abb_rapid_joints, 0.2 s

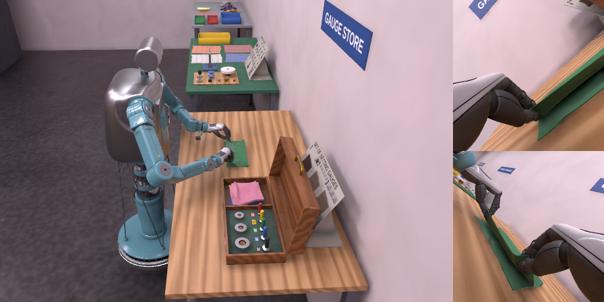R joints 30 52 -58 106 24 0 25, 481 -122 34, 43 48 -77, 53 56 64, 0, tips 16 43 125, 23 52 126, 5 47 125. L joints 25 31 -65 115 -44 -69 81, 483 106 34, 64 0 -77, -77 1 -64, 0, tips 15 -41 125, 24 -49 125, 8 -48 125. Torso joints 329. Base. Camera 368 -1783 1143, 5 84 -53, 100 -5 0
T_ROB_R: MoveAbsJ [30.4,52.3,-58.0,106.0,24.3,0.0,24.8], vmax, fine, tool0;
T_ROB_R: g_MoveTo 0.0;
T_ROB_R: Set_thumb [16.2,43.1,124.7];
T_ROB_R: Set_index [23.4,52.5,126.2];
T_ROB_R: Set_middle [5.3,47.3,125.2];
T_ROB_L: MoveAbsJ [25.2,31.4,-65.2,115.3,-43.8,-69.0,80.5], vmax, fine, tool0;
T_ROB_L: g_MoveTo 0.0;
T_ROB_L: Set_thumb [15.4,-41.2,124.7];
T_ROB_L: Set_index [23.9,-49.4,125.4];
T_ROB_L: Set_middle [7.8,-48.3,125.1];
Set_torso [328.6];
Set_base [0.0,0.0,0.0];

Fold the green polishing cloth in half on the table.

T_ROB_R: MoveAbsJ [29.7,52.3,-57.6,106.1,23.9,0.3,24.4], vmax, fine, tool0;
T_ROB_R: Set_thumb [17.3,65.8,114.9];
T_ROB_R: Set_index [21.2,39.8,120.8];
T_ROB_R: Set_middle [4.9,37.0,119.0];
T_ROB_L: MoveAbsJ [24.9,31.5,-65.4,115.0,-44.9,-68.6,81.1], vmax, fine, tool0;
T_ROB_L: g_MoveTo 0.4;
T_ROB_L: Set_thumb [17.9,-64.6,114.8];
T_ROB_L: Set_index [20.9,-38.2,120.4];
T_ROB_L: Set_middle [5.0,-38.4,119.2];
Set_base [0.0,-0.2,0.0];
